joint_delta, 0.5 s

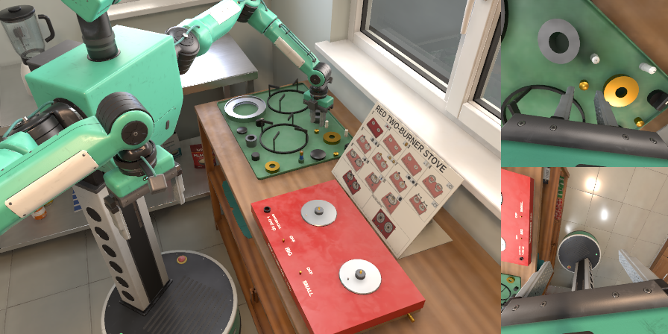R joints 117 65 -88 123 -65 106 -101, 421 -299 483, -1 0 -100, -30 -95 0, 110. L joints 55 93 -92 93 90 -52 75, 364 674 60, 0 0 -100, 97 -25 0, 34. Torso joints 755. Base. Camera 876 -677 1055, -40 65 -65, 87 49 -6

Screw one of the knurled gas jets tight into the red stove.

L476468485466509536499500
